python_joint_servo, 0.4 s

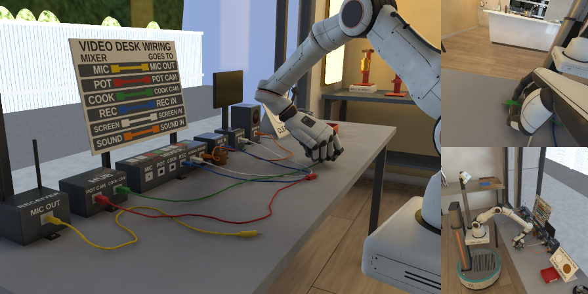R joints 18 44 82 -64 107 149, 520 -317 11, -2 -43 -90, -100 3 1, 0, tips 24 49 154, 28 80 157, 9 62 92, -14 58 82, -31 58 74. Torso joints 394. Base. Camera -49 827 372, 65 -72 -25, -74 -67 0
arm.servo_j([0.312, 0.770, 1.436, -1.109, 1.863, 2.600])
arm.gripper.move(0.000)
arm.move_thumb(0.024, 0.049, 0.154)
arm.move_index(0.028, 0.080, 0.157)
arm.move_middle(0.009, 0.062, 0.092)
arm.move_ring(-0.014, 0.058, 0.082)
arm.move_little(-0.031, 0.058, 0.074)
torso.move(0.394)
base.move(0.000, 0.000, 0.000)

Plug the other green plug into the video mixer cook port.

arm.servo_j([0.268, 0.607, 1.533, -1.181, 1.841, 2.475])
arm.move_thumb(0.027, 0.068, 0.146)
arm.move_index(0.030, 0.061, 0.146)
arm.move_middle(0.009, 0.063, 0.089)
arm.move_ring(-0.014, 0.060, 0.080)
arm.move_little(-0.030, 0.059, 0.073)
